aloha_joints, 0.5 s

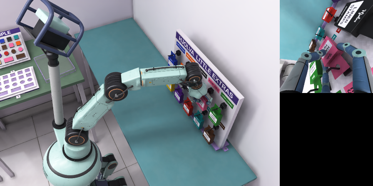R joints 19 22 58 11 72 -21, 600 -161 1127, 34 1 -94, 94 1 34, 47, tips 0 -10 147, 38 18 148, -37 18 148. Torso joints 185. Base. Camera -35 -839 2231, 26 59 -76, 91 -42 -2
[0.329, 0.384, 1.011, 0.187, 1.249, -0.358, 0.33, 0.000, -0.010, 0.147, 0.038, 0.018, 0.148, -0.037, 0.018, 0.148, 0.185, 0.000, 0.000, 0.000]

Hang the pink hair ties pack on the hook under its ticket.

[0.329, 0.385, 1.011, 0.187, 1.250, -0.359, 0.52, 0.000, -0.010, 0.147, 0.057, 0.029, 0.147, -0.056, 0.029, 0.147, 0.185, 0.000, 0.000, 0.000]
